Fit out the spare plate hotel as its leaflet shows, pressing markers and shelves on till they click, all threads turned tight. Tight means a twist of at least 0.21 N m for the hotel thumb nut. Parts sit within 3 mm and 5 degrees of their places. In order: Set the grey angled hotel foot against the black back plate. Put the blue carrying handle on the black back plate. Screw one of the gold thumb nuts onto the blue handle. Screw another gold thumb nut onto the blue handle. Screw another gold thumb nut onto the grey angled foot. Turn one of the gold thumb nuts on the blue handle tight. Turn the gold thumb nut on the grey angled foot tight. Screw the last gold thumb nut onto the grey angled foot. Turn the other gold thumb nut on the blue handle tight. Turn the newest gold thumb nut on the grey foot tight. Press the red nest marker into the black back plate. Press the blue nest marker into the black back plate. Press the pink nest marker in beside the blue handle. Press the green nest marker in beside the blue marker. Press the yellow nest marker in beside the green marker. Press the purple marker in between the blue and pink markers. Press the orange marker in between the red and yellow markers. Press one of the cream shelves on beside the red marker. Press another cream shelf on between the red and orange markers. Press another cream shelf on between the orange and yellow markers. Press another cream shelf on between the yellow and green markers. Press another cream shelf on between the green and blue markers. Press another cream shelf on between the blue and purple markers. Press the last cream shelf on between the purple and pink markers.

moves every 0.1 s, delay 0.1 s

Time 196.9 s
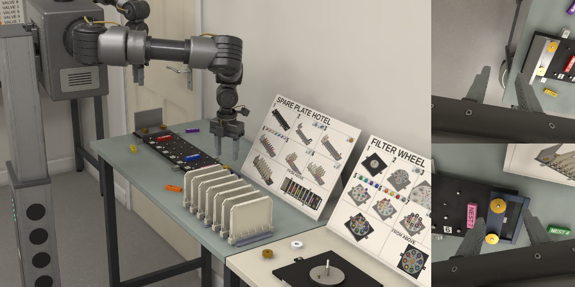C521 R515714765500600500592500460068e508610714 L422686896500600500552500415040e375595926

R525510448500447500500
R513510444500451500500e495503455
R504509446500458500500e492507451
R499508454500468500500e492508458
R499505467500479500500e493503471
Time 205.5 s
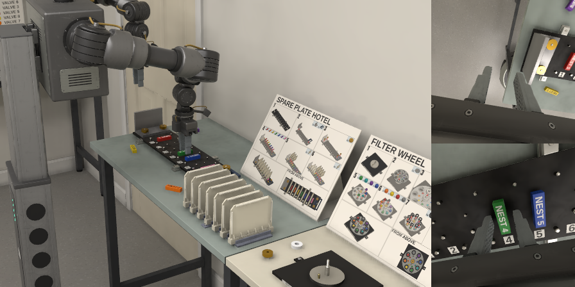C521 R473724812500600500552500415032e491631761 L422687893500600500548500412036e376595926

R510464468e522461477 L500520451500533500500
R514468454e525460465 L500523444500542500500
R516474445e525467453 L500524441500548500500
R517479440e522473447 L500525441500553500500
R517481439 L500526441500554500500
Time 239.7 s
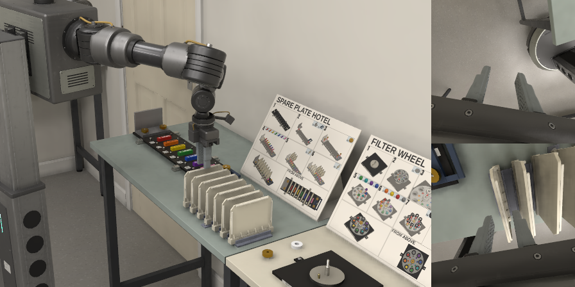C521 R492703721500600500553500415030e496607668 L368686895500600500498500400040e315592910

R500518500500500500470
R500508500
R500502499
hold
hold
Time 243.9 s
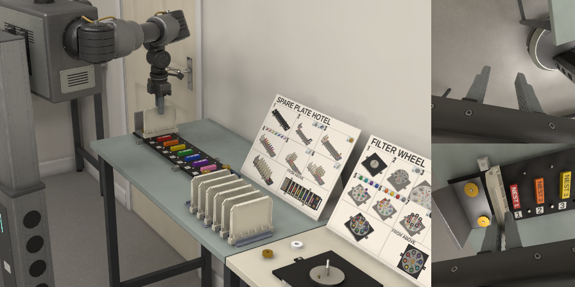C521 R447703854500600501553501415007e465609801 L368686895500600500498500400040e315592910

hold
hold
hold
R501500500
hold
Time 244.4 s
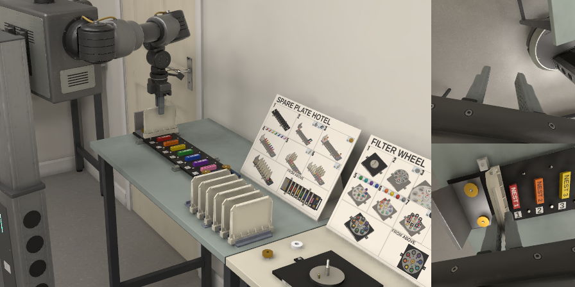C521 R447703854500600501553501415007e465609801 L368686895500600500498500400040e315592910

hold
hold
R500500499501500500500
R500501499
R500504499501501500500
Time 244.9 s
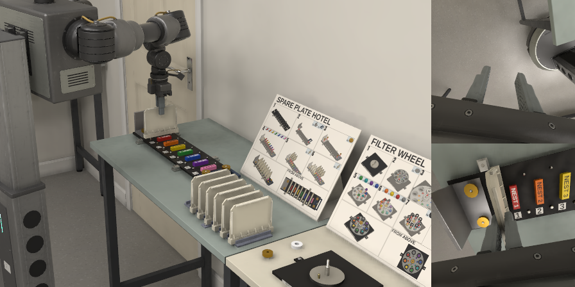C521 R447703854500600501553501415007e465609801 L368686895500600500498500400040e315592910

R500508499
R500511499
R501513499500500500500
R501512500
R500515499
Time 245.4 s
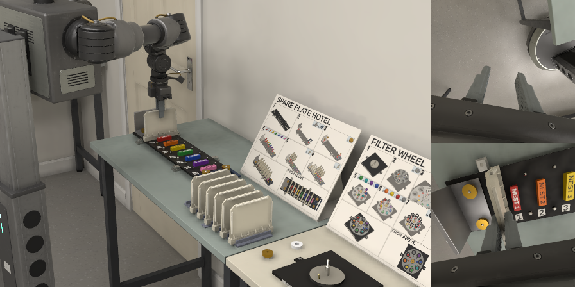C521 R447706854499600502552502415007e466611801 L368686895500600500498500400040e315592910

hold
R501513499
R501509499
R501503499
R501500499
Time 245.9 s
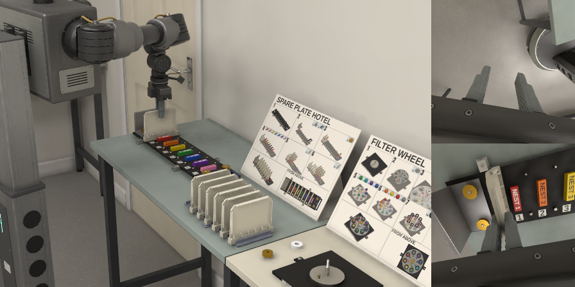C521 R447707854499600502552502415007e466611801 L367686895500600500498500400040e315592910

R501497499
hold
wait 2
R500498499
R500500499500500500523
hold
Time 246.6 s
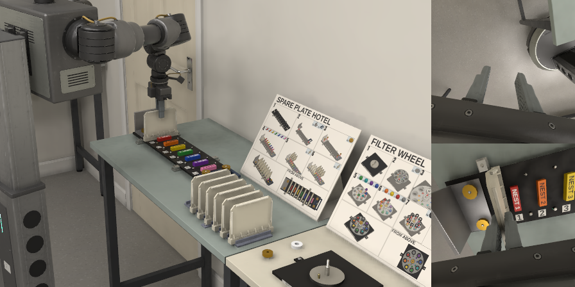C521 R447707854499600502552502415007e466611801 L368686895500600500498500400040e315592910

hold
hold
R500498500
R500487500
R500473500
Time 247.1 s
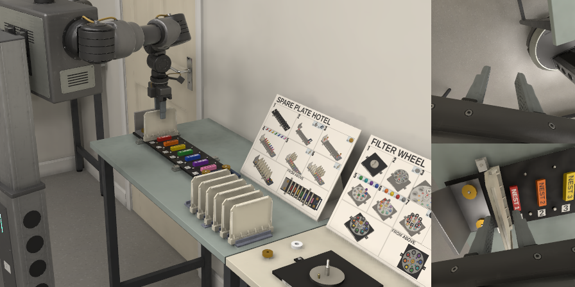C521 R447706854499600502552502415030e466610800 L368686895500600500498500400040e315592910

R501455499
R502446495e510459493
R507453478e522456482
R514469459e534464470
R520488443
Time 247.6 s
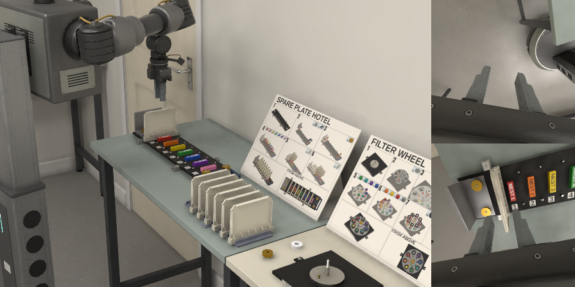C521 R448686851500600503552502415030e471595797 L368686895500600500498500400040e315592910

R524499436
R524505433
R523506433
R521507434
R521506434498500500500
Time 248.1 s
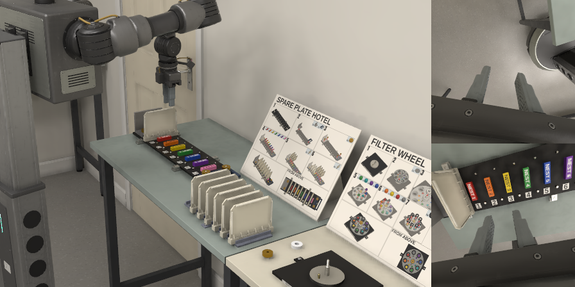C521 R459684821500600503552503415030e493591775 L368686895500600500498500400040e315592910

R522506434e528501445
R523506434e524499443
R523506435
R522506435
R522506435
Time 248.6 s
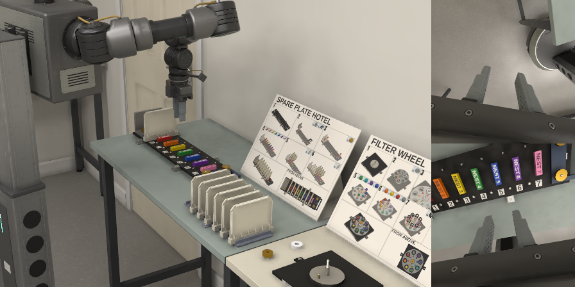C521 R472687786500600502552502415030e509593739 L368686895500600500498500400040e315592910

R522505435
R522505435
R522505436499500500500e495505422
R523506435e487506421
R523505435e479509418
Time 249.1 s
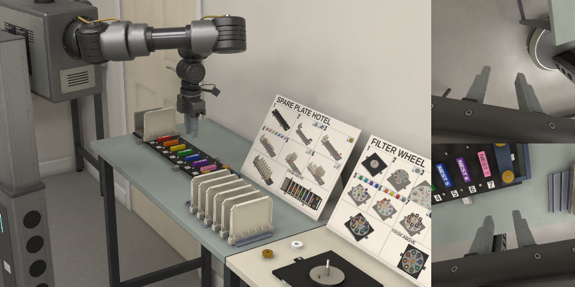C521 R483690753499600501552501415030e509596700 L368686895500600500498500400040e315592910

R522505435e472511419
R522505436e465515423
R521506437
R520508441499500500500
R515513457
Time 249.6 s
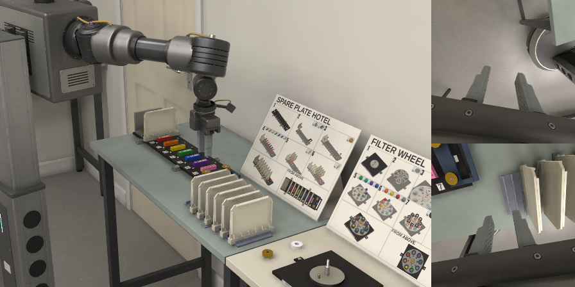C521 R494693724499600501552501415030e495602668 L368686895500600500498500400040e315592910

R509518473
R504514489
R502506497
hold
hold
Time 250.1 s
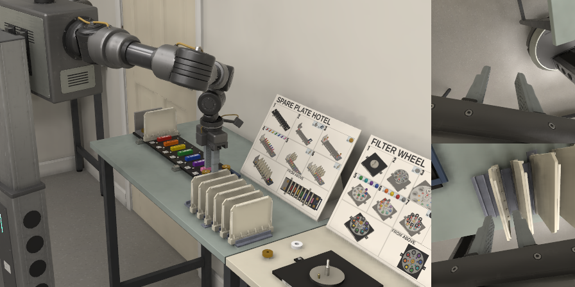C521 R498699712499600500552501415030e487605657 L368686895500600500498500400040e315592910

hold
hold
R500512501500499499500e503507503
R499524502
R499528501
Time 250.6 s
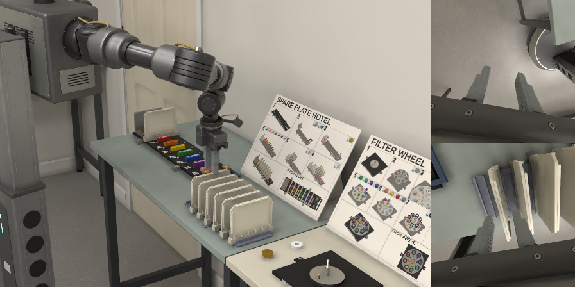C521 R498702712500600500553500415030e488607658 L368686895500600500498500400040e314593910

R500521500500500500470
R500513499
R500505500
hold
hold
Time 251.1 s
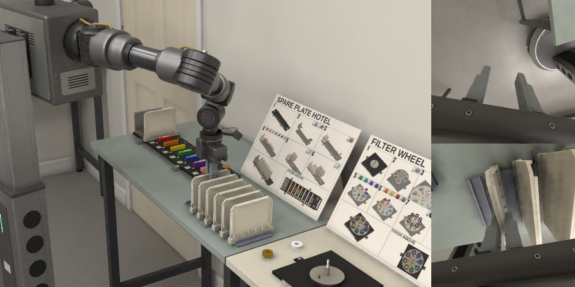C521 R498709712500600500553500415007e490608660 L368686895500600500498500400040e314593910

hold
hold
hold
R499487502
R498474507
R492468523
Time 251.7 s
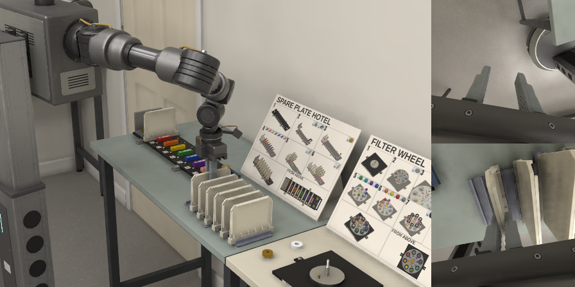C521 R498704713500600500553500415007e489607659 L368686895500600500498500400040e314593910

R486471542
R482481557
R480490565
R478496567
R478497567
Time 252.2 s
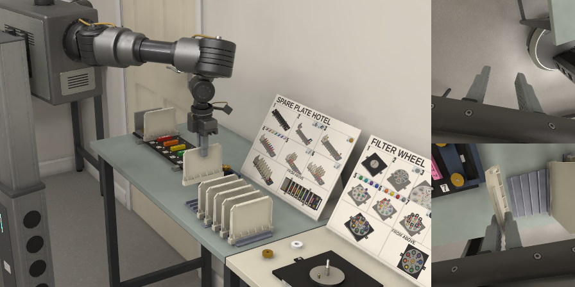C521 R489696740500600500553499415007e505603687 L368686895500600500498500400040e314593910

R477497566e521494587
R478497566
R478497566
R478497567
R478498566
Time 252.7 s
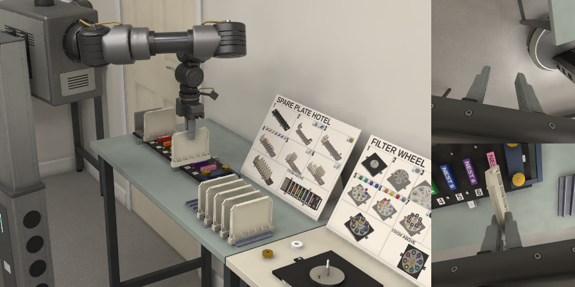C521 R479695769500600499553500415007e511601721 L368686895500600500498500400040e314593910

R479498566e487497571
R478497566501500500500e482495568
R478497566e476486567
R478497565e472488562
R479497566e471494556
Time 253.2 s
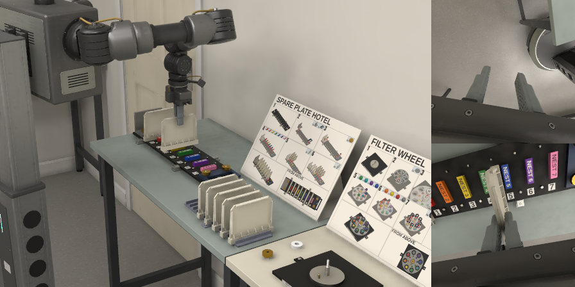C521 R466694806500600500553500415007e500598764 L368686895500600500498500400040e315593910

R478497566e466501554
R479498566e464502551
R480507562501500500500e461508548
R482514555
R488522536
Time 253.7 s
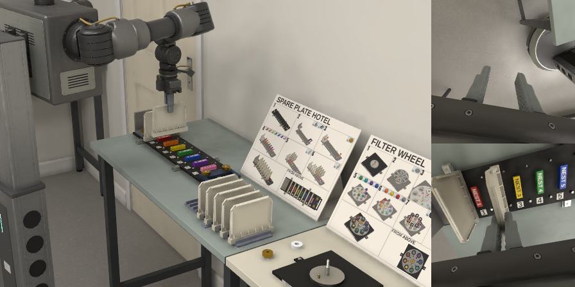C521 R456695835499600500553500415007e485599785 L368686895500600500498500400040e314593910

R496524517
R501519504
R501511499
R501504499
hold
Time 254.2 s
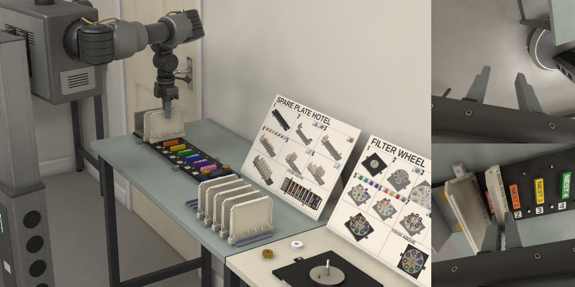C521 R454704842499600501553501415007e477607793 L368686895500600500498500400040e314593910

hold
hold
hold
hold
R500500498
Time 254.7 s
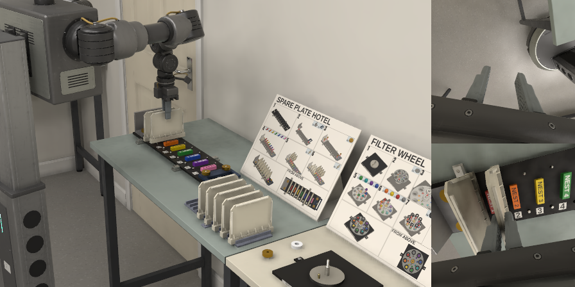C521 R454704842500600500553501415007e477607793 L368686895500600500498500400040e314593910

R499501498501501500500
R499504499
R500507500
R500510500
R500512500
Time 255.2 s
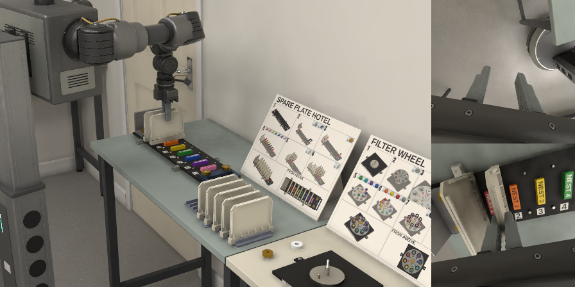C521 R454706842499600501552501415007e478609792 L368686895500600500498500400040e314593910

R500511500
R501515499
R501516499
R500514499
R500509499
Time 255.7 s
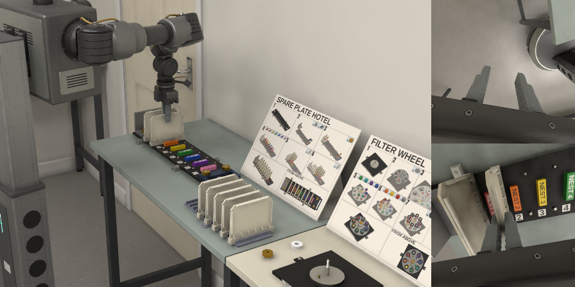C521 R454707842500600502552502415007e477609792 L367686895500600500498500400040e315593910

R500504499
R500500499
R500498499
R500497499
hold
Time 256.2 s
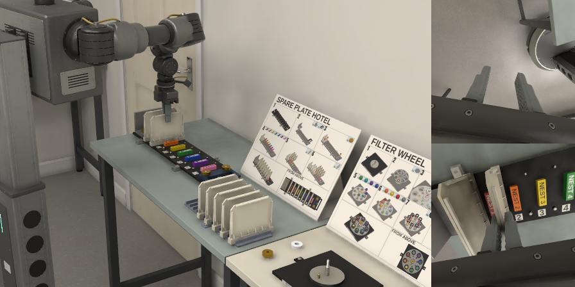C521 R454707842500600502552502415007e478609792 L368686895500600500498500400040e314593910

hold
R500499499
R500501499500500500523
hold
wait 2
R500498500
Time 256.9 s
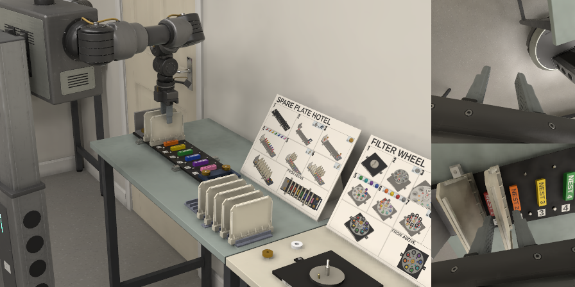C521 R454707842500600502552502415030e478609792 L368686895500600500498500400040e314593910

R500488500
R500475499
R501459495
R503451488
R510455472e521465476
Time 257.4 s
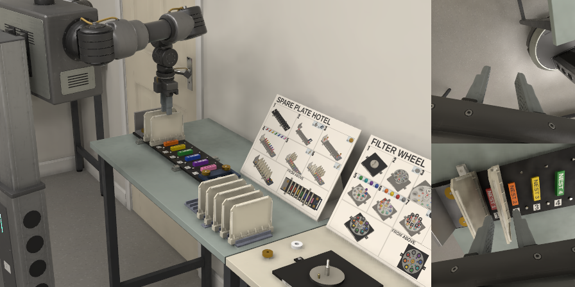C521 R455693840500600502552502415030e481600789 L368686895500600500498500400040e314593910

R515467456e529473465
R520485444499500501500e534483456
R522498440e534495453
R522506437
R521507438
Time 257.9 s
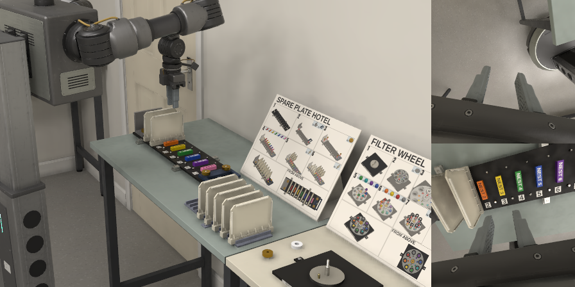C521 R464685814500600502552502415030e497592768 L368686895500600500498500400040e314593910

R520508438499499500500
R521508438
R521508439
R521508439e516502439
R521507438
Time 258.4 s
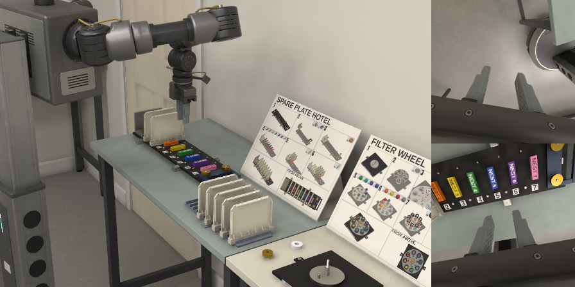C521 R474689787500600501553501415030e507595745 L368686895500600500498500400040e314593910

R521506439
R521507438
R521507439499500500500
R521507439
R521507439
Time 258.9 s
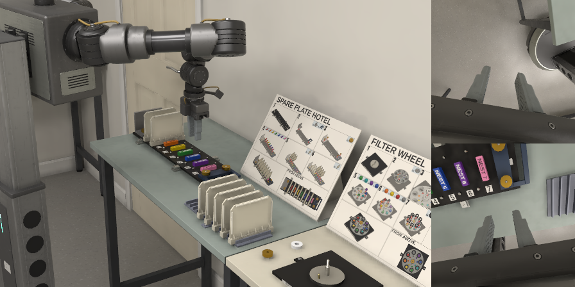C521 R486692753499600501553501415030e509599702 L368686895500600500498500400040e314593910

R521507439e478507428
R521507439
R521507439
R520508439499500499500
R520507441
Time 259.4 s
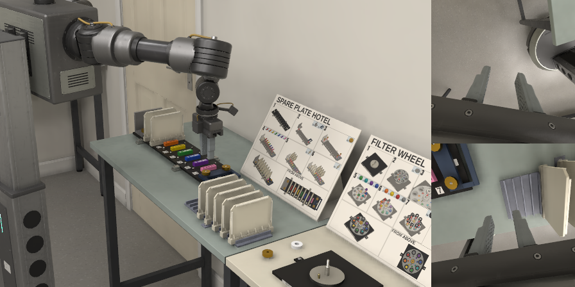C521 R497696723500600501553501415030e495604667 L368686895500600500498500400040e315593910

R519506445
R516505455e469511466
R512504467e478509479
R506502482e489506489
hold
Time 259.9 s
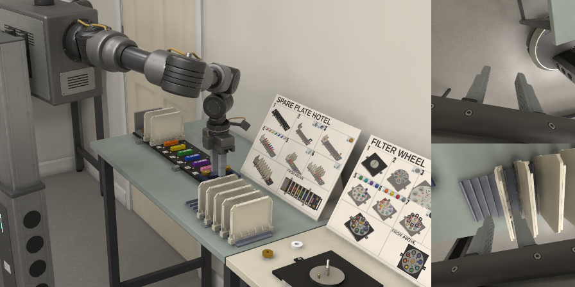C521 R504698702500600501553500415030e481608651 L368686895500600500498500400040e314593910

hold
hold
hold
hold
R500512500
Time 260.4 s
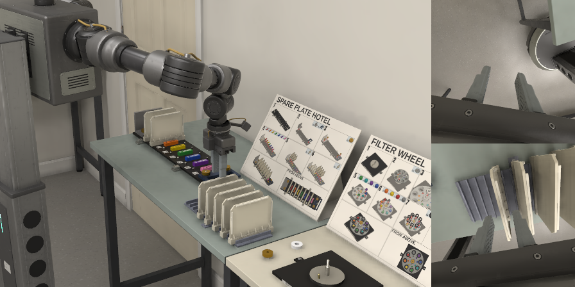C521 R504698702500600500553500415030e481608651 L368686895500600500498500400040e314593910

R500524500
R500528500
R501522500500500500470
R501513500
R499505500
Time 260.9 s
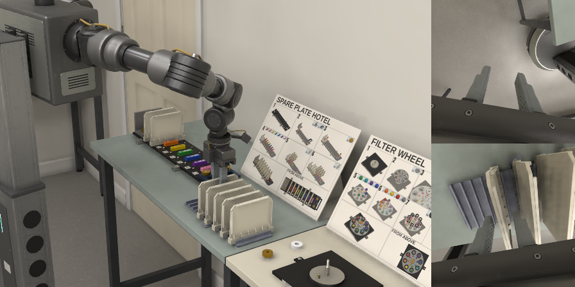C521 R504709702500600500553500415030e484609654 L368686895500600500498500400040e314593910

hold
hold
R500500500
hold
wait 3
R500487501
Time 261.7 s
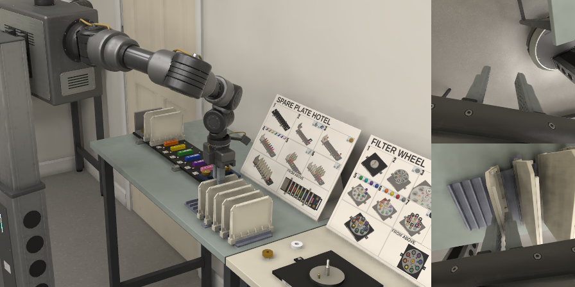C521 R504709703500600500553500415007e485609654 L368686895500600500498500400040e314593910

R498474506
R493468523
R486471541
R482480556
R481489564e542489554
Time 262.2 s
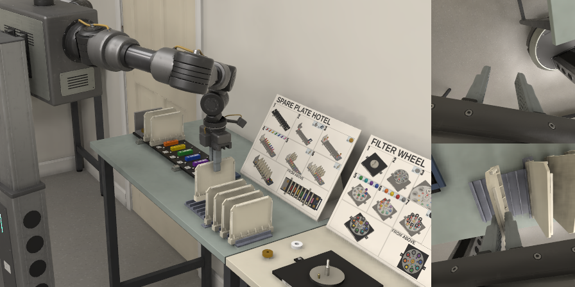C521 R499697716501600500553500415007e491606661 L368686895500600500498500400040e314593910

R480496566e542489565
R479498565e538490571
R478498564e532492575
R478496565
R478496566
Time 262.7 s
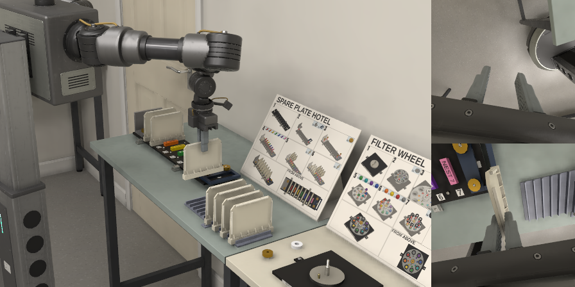C521 R490695746500600500553499415007e506602690 L368686895500600500498500400040e314593910

R478497566501500501500
R479497565
R479497565e498496574
R479498564e492496573
R479497566e488496569
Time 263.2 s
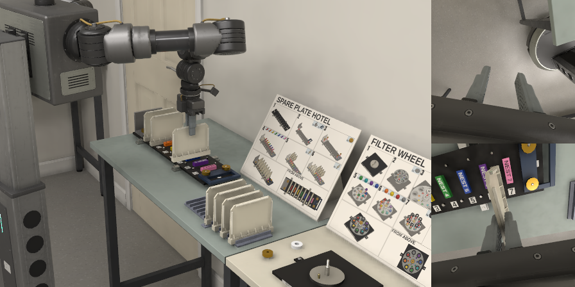C521 R478694782499600500553500415007e510600736 L368686895500600500498500400040e314593910

R479497565e484499564
R479497565e479500562
R479497565e476499559
R479499564e471494558
R480505562e468494555
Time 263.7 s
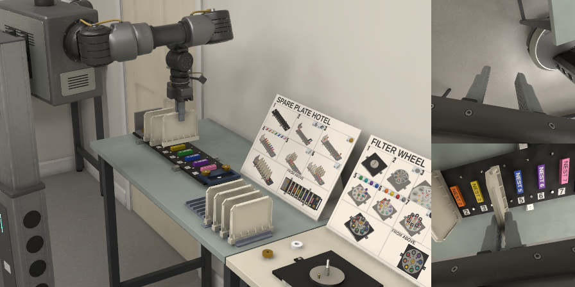C521 R467693814499600500553500415007e498600768 L368686895500600500498500400040e314593910

R483515555e468504548
R489521536e478513531
R495524516
R500519503
R501511499
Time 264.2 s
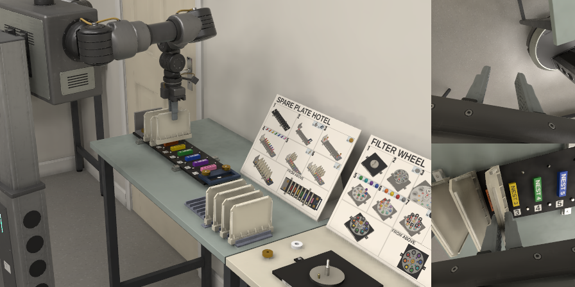C521 R461702831499600500553500415007e487605783 L368686895500600500498500400040e314593910

R501504498501500500500
hold
R500500500
hold
hold
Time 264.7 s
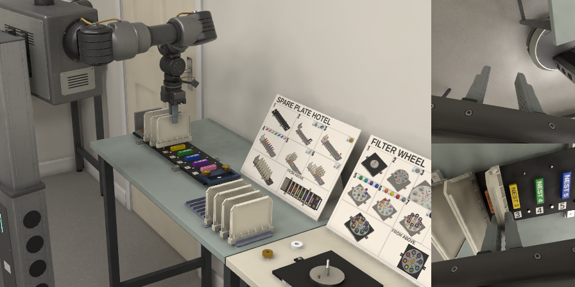C521 R461703830499600501553501415007e488606782 L368686895500600500498500400040e314593910

hold
R500500500500501500500
R500502501
R500505501
R500508500
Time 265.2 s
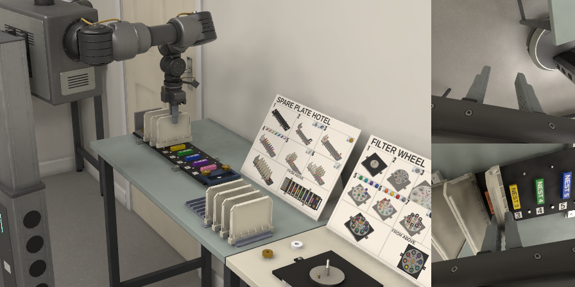C521 R462704831499600501552501415007e488606782 L368686895500600500498500400040e314593910

R500510499
R500512499
R501512500
R501515499
R501515499
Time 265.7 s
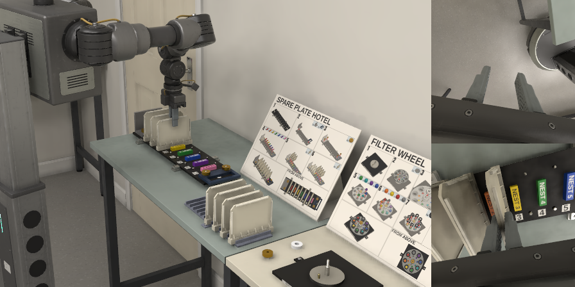C521 R461707831499600501552501415007e487609783 L367686895500600500498500400040e314593910

hold
R501509499
R501503499
R501500499
R501498500
